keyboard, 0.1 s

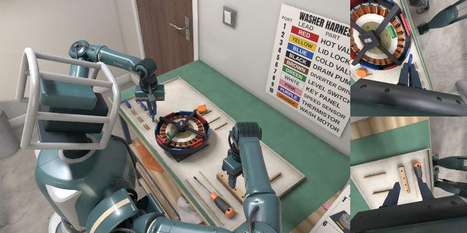R 146 722 487, -1 100 0, -83 0 -56, 46. L -144 721 832, -1 100 0, -100 -1 2, 5. Base. Camera 878, -5 67 74, 100 7 0

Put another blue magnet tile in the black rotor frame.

L> d4 f8 s5 e3 x5
